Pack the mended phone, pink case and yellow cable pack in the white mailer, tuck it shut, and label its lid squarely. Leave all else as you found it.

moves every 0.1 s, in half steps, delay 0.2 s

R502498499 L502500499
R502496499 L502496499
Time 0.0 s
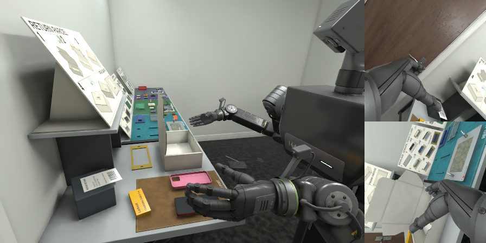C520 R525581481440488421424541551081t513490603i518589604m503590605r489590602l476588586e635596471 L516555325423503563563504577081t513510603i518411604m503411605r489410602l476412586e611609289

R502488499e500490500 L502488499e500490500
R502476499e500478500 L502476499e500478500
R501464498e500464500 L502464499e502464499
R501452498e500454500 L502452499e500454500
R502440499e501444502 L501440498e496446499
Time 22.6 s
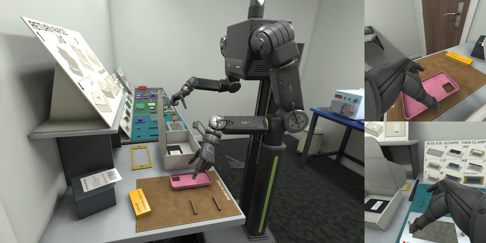C520 R496579520503574433400500496061t513489603i513589604m505537563r492534556l482533550e589552575 L514605401444582489483502599060t513510603i513412604m505464562r492466555l481466549e609562429

hold
hold
hold
hold
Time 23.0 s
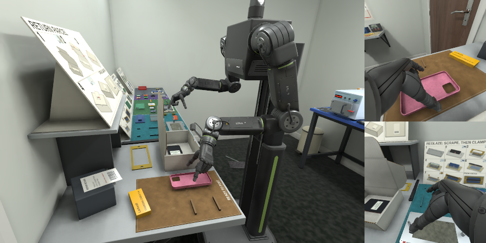C520 R496579520503574433400500495061t513489603i513589604m505537563r492534556l482533550e589552575 L514606401444582486479502598060t513510603i513412604m505464562r492466555l481466549e608562430

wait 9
L501518496500498500500
L499534496
L499544496
L501542496t500493501i500503501l501501501
L501528498t500491501i500505501
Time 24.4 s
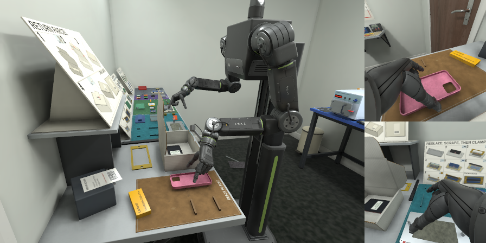C520 R497579520503574433400500495061t513489603i513589604m505537563r492534556l482533550e589552575 L514609401444582486478502598060t513510603i513412604m505464562r492466555l481466549e607562430

L502516499t500492501i500505501
Lt500494500i500504500
Lt500496501i499500500
Lt499492501i499504501m500500498r500500499l500500499
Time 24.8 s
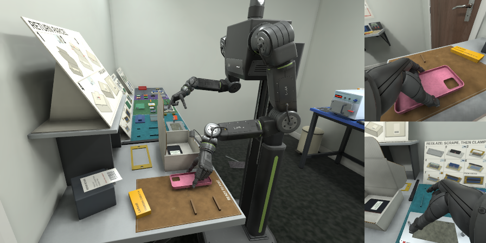C520 R496579520503574433400500495061t513489603i513589604m505537563r492534556l482533550e589552575 L514614400444582486478502598050t513503604i513418606m505464562r492466555l482467550e607563430

Lt499489501i500507501m500500497r500500497l500500498
Ll501500498
L501500498i500508502m500500497l501500498
L501490498r500500498l501500498
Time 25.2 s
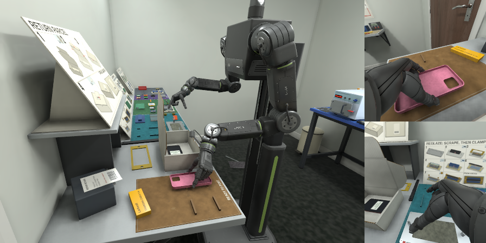C520 R496579520503574433400500495061t513489603i513589604m505537563r492534556l482533550e589552575 L514614401444582486478502598048t514501605i513418606m505464560r492466553l482467548e607563431

L501478498m500500497r500500498
L501462498
L502454499m500500497r500500498l500500498
L502462499e506498495
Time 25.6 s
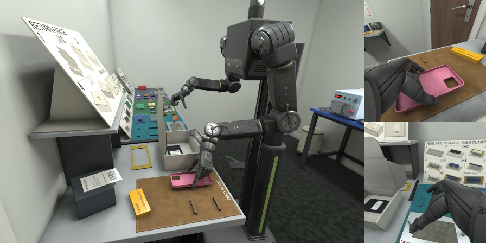C520 R496579520503574433400500495061t513489603i513589604m505537563r492534556l482533550e589552575 L514611400444582486478502598048t513501604i513417606m505464557r492466551l483467546e607563431

hold
Lm500499498r500499498l500499498
hold
hold
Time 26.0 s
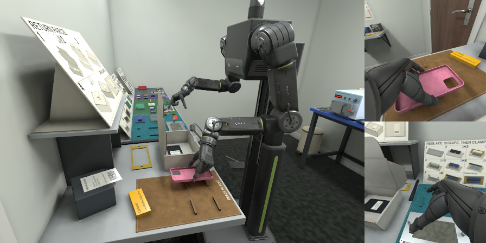C520 R497579520503574433400500495061t513489603i513589604m505537563r492534556l482533550e589552575 L514606400444582486478502598048t513501604i513417606m505463554r492466549l482467544e608562430

L502490501500510500500
L506478500500522500500r500499499l500499499
L511460499500540500500
L515448498500556500500e564462409
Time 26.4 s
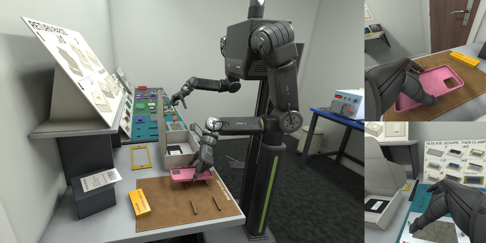C520 R496579520503574433400500495061t513489603i513589604m505537563r492534556l482533550e589552575 L514605400444582488482502598048t513501604i513417606m505463553r492465548l482466543e610562429

L514438502500568500500e566448382
L510436514500576500500e556438365
L499446537502580501500
L484460564502582501500
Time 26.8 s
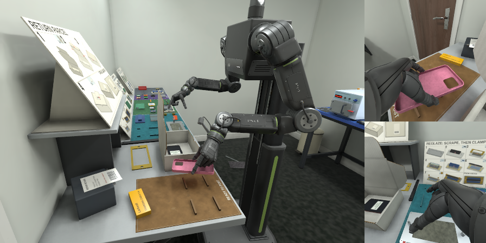C520 R497579520503574433400500495061t513489603i513589604m505537563r492534556l482533550e589552575 L516596401443582507515502599048t513501604i513417606m505463553r492465547l482465542e619555413

L470476591502584501500
L458488609502584501500t502492501r499499500e446476404
L453494617500584500500e422486413
L450498621500584500500e403492420
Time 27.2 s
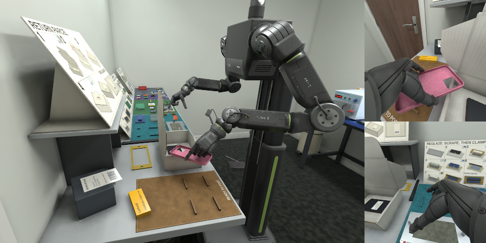C520 R497579520503574433400500495061t513489603i513589604m505537563r492534556l482533550e589552575 L512591415452582531557502582048t513501604i513417606m505463553r492465547l482465542e618549396

L450498623502582501500e388494430
L450502621502582501500t499491501
L453520613502574501500
L457542600500562500500
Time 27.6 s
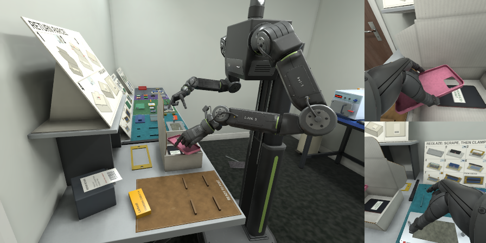C520 R497579520503574433400500496061t513489603i513589604m505537563r492534556l482533550e589552575 L504591435471582549587502549048t514501605i513418606m505463553r491464547l482465542e602549385

L464568575500542500500
L472584550
L483584528
L491576516
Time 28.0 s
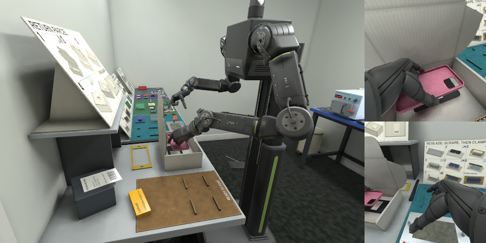C520 R496579520503574433400500496061t513489603i513589604m505537563r492534556l482533550e589552575 L499601448485582555597502524048t513501605i513418606m505463553r491464547l482465542e588551386

L498562508500502500500
L499548504t501493501i500506501
L499530502t500498500i500502500
Lt500501500i500499500
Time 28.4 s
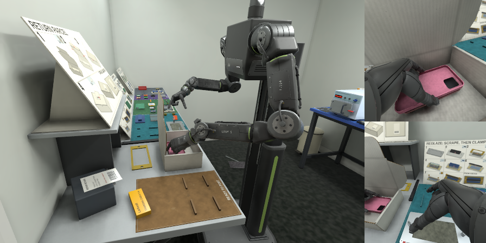C520 R496579520503574433400500496061t513489603i513589604m505537563r492534556l482533550e589552575 L497612451486582556598502522048t513501605i513418606m505463553r491464547l482465542e586555390

Lt500501500i500499500
Lt500502500i500498500
Lt500502500i500498499
Lt500502500
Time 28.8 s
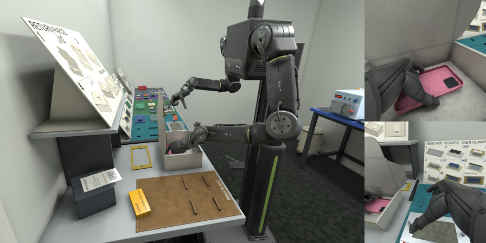C520 R496579520503574433400500495061t513489603i513589604m505537563r492534556l482533550e589552575 L497614451486582555598502522052t513503604i513416605m505463553r491464547l482465542e585555391

hold
Li500497499
Li500496499
hold
Li500498499
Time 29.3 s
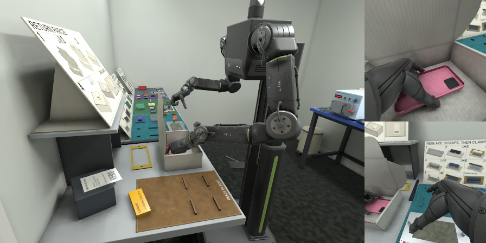C520 R496579520503574433400500495061t513489603i513589604m505537563r492534556l482533550e589552575 L497614451486582555598502522054t513505604i513416605m505463553r491464547l482465542e585555391

Lt500502500i500501500m500500501r500501501l500500501
Lt500503499i500501500m500501505r500501504l500501503
Li500499500m500501506r500501503l500502505
Lt500501500m500501506r500501505l500501503
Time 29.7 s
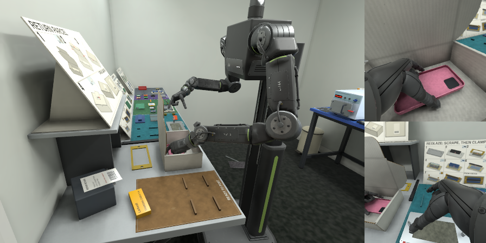C520 R496579520503574433400500495061t513489603i513589604m505537563r492534556l482533550e589552575 L497614451486582555598502522056t513507604i513415605m505463555r491465549l482465544e585555391

Lm500500505r500501504
Lr500501504l501500501
Lr500500502
Ll500500501
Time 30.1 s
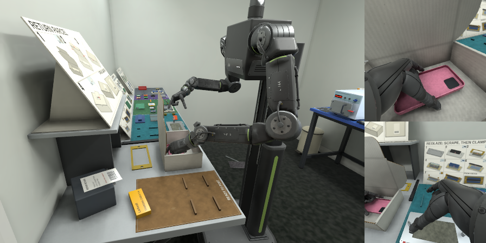C520 R496579520503574433400500495061t513489603i513589604m505537563r492534556l482533550e589552575 L497614451486582555598502522057t513508604i513413605m505464562r491466554l482467547e585555391

Lr500500501l500500501
Ll500500501
Ll500500501
Ll500500501
hold
L502496499l501500501
L502478499
L503454497
L507420490
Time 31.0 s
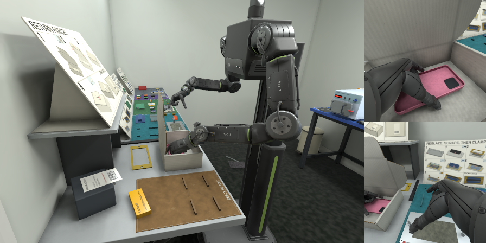C520 R496579520503574433400500495061t513489603i513589604m505537563r492534556l482533550e589552575 L497613451486582555598502522057t513508604i513413605m505464562r491466556l482467550e586555391

L516398476t500496501i500503501e507460442
L525398445500498500500t500494501i500505501e518440422
L532418409500496500500t500495500
L537448380500494500500t500498500
